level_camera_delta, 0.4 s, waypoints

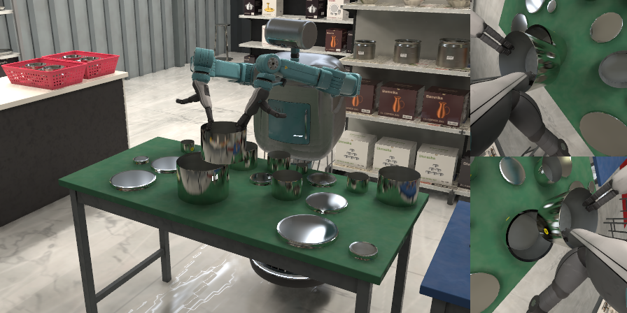R -167 522 1730, -64 77 -3, 64 51 -58, 96, tips 15 -37 106, 21 130 107, 4 131 108. L 93 522 1591, 33 76 -56, 83 -52 -21, 96, tips 15 37 106, 21 -130 107, 4 -131 108. Base. Camera 803, 0 36 93, 100 1 0

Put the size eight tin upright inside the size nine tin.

R495500502501502502500t500500500i500492505m499488504 L508500495499498499500t500500500i500508505m500511505 B499450466
